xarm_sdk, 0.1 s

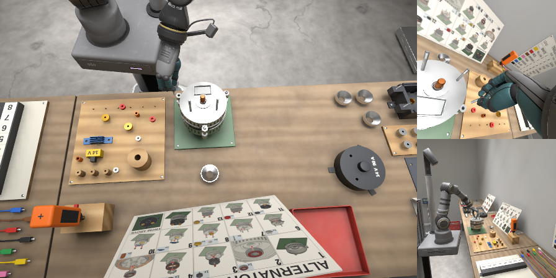R 320 282 183, 0 -1 -100, 93 -37 1, 3, tips 13 31 104, 20 46 105, 5 47 106. Base. Camera 642 403 674, -35 -2 -94, -10 100 1
arm.set_servo_cartesian([319.9, 281.6, 183.4, 179.7, 0.3, 68.2])
arm.set_gripper_position(27)
arm.move_thumb(13.0, 31.2, 104.3)
arm.move_index(20.4, 46.2, 105.1)
arm.move_middle(5.0, 46.5, 105.5)
base.move(0.0, 0.0, 0.0)

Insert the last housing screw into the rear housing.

arm.set_servo_cartesian([310.9, 292.1, 173.1, 179.8, -0.1, 69.1])
arm.set_gripper_position(3)
arm.move_thumb(12.9, 32.5, 103.9)
arm.move_index(20.2, 45.6, 104.9)
arm.move_middle(4.9, 44.8, 105.3)
